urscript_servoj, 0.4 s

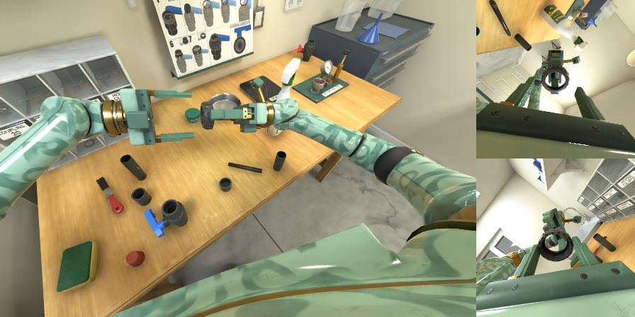R joints 44 41 -49 98 -38 57 -69, 461 -59 252, 1 98 22, 75 14 -64, 64. L joints 61 38 -57 104 134 -52 79, 462 -2 264, -1 -98 -20, 51 -18 84, 79. Torso joints 355. Base. Head -17 54. Camera 130 -22 532, 56 -17 -81, -30 -96 0
servoj([0.7664, 0.7241, -0.8610, 1.7022, -0.6716, 0.9977, -1.2044]) # right
rq_move(107) # right
servoj([1.0564, 0.6676, -0.9944, 1.8167, 2.3448, -0.9000, 1.3835]) # left
rq_move(71) # left
set_torso([0.355])
set_base([0.000, 0.000, 0.0000])
set_head([-0.3007, 0.9490])

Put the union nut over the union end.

servoj([0.7655, 0.7233, -0.8608, 1.7016, -0.6713, 0.9986, -1.2050]) # right
rq_move(113) # right
servoj([1.0772, 0.6137, -1.0318, 1.7953, 2.2939, -0.8758, 1.4110]) # left
